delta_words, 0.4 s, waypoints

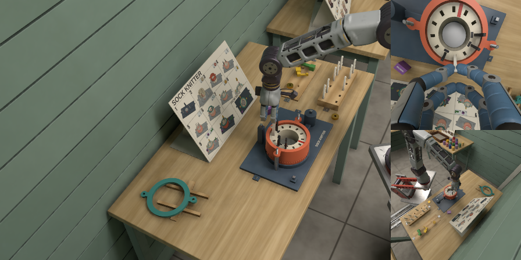R 152 1147 1129, -2 100 -2, -28 -3 -96, 0, tips 19 -8 145, 18 8 146, -18 5 145, -18 -5 145. Camera 1335, -7 72 69, 99 10 0

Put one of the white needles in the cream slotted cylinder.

R down 36t499522488i502467479m500469479r500531480
